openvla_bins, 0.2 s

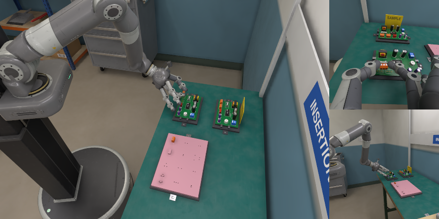R 92 -94 1099, 83 53 19, -28 68 -67, 17, tips 0 -22 176, 30 121 160, 0 19 178, -30 118 163. Camera 811, -4 -69 -73

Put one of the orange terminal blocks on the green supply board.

129 130 141 127 133 132 3 128 128 128 128 128 128 128 128 128 128 128 128
